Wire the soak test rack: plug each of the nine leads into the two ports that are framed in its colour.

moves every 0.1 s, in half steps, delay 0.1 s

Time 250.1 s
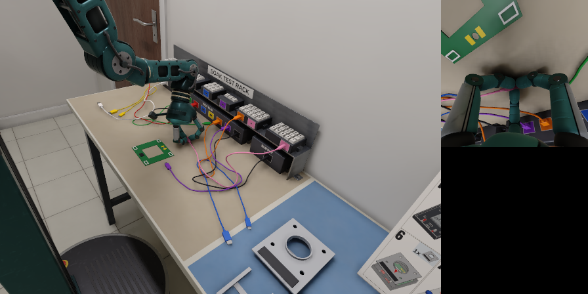C536 R483636442517598504539489591007t500492636i510506634m486508636e441555408

hold
hold
hold
R500500500
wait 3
R500502500t500502498i498499498m505497497
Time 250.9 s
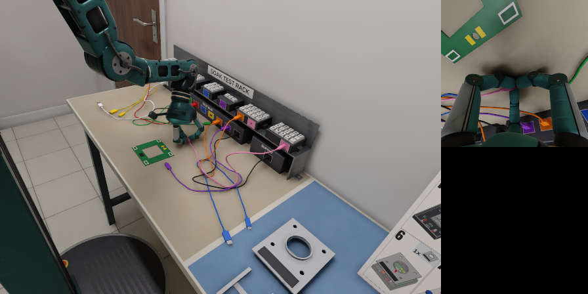C536 R483636442517598504539489591007t500492636i510506635m486508636e441555408

R500506500t500501500i499500500m501499500
R501508499t500499500i501500500m499500500
Rt500498500i502501500m499501500
R501508501t500497501i503501500m499501500
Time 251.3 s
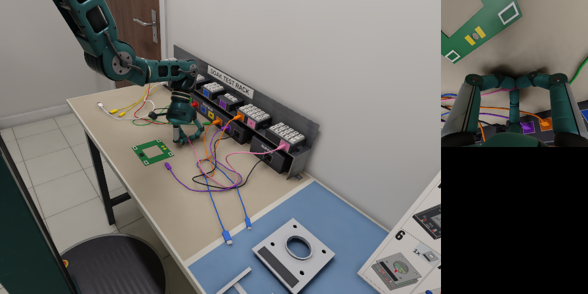C536 R483636442517598504539489591008t500493635i510506635m485509637e441555408

Rt500496502i503502501m498501500
Rt500488503i507504502m496503500
Rt500486503i508505503m495503499
Rt500485503i509505503m498501499
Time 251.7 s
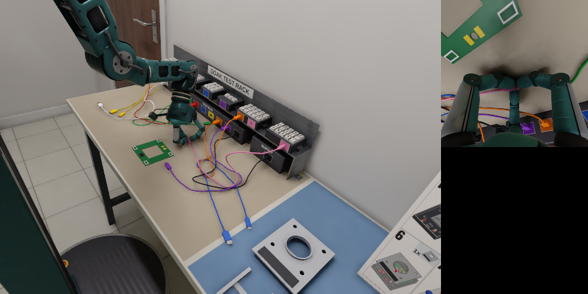C536 R484637442517598504539489591013t500490634i512507634m482510637e441555408

Rt500488504i508505504m501499500
R498504496t500495504i503501503m503498501
R497502497t500500503i500500502m504498500
R500494494504504501500t500501501i499499500m501499498
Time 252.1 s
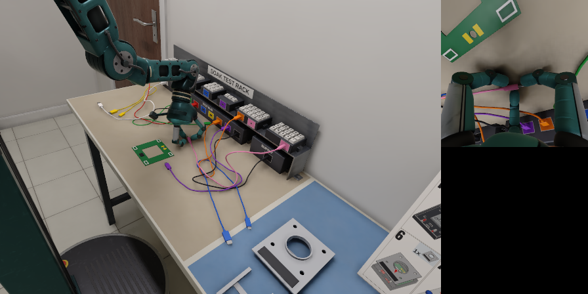C536 R484636442517598504539489591025t500480634i518510635m481511636e441555408

R503478489516510507500t500504500i495497498m504498497
R508468483527516512500t500505498i493496496m505497496
R511478474534524519500t500505498
R512490470540528525500t500497502i503502503m499501503
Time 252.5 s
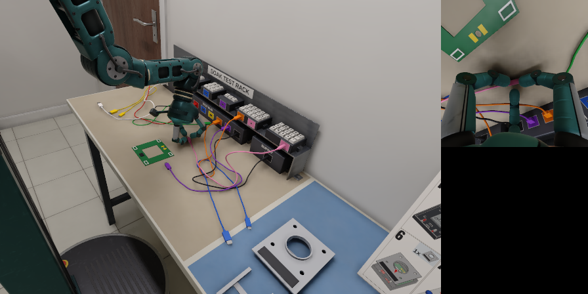C536 R484632440513598514546482587016t500484635i514508634m485509634e440557402

R514496471542530526500i505503504
R514496474537528525500
R509498476532524522500
R507498481527520518500
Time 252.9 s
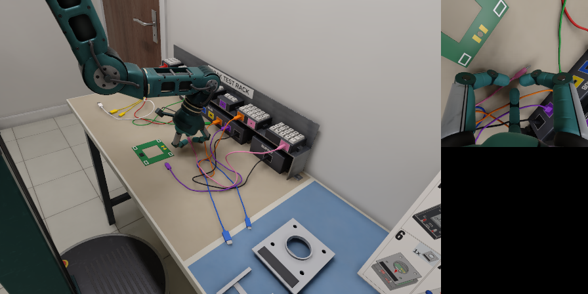C536 R487630435501591541568470567020t500481637i516509636m484509636e441558395

R505498486520516514500
R504498490514510508500
hold
R500502500501502501500
